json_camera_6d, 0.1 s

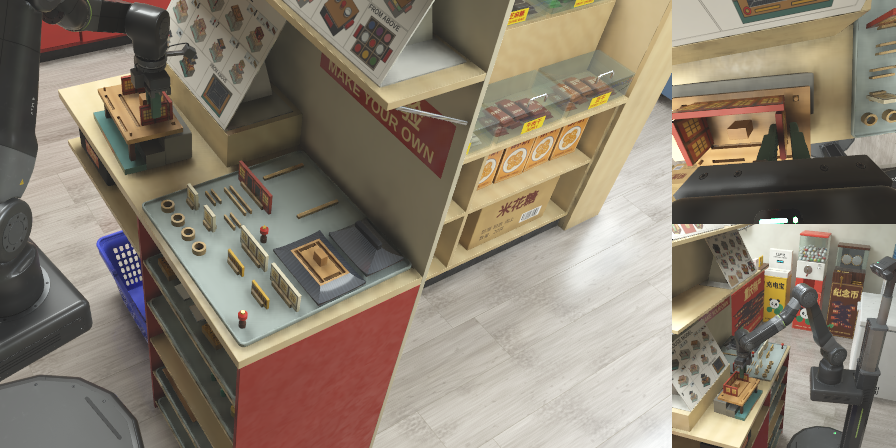R -427 -268 1710, -13 71 70, 50 65 -57, 16. Base. Camera 1179, 12 -71 -69
{"arm": {"position": [-0.427, -0.268, 1.710], "rotation": [0.857, -0.273, 0.436, 0.499, 0.652, -0.571], "gripper": 0.016}, "base": [0.000, 0.000, 0.000]}

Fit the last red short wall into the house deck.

{"arm": {"position": [-0.425, -0.279, 1.699], "rotation": [0.861, -0.267, 0.432, 0.491, 0.654, -0.576], "gripper": 0.016}, "base": [0.000, 0.000, 0.000]}
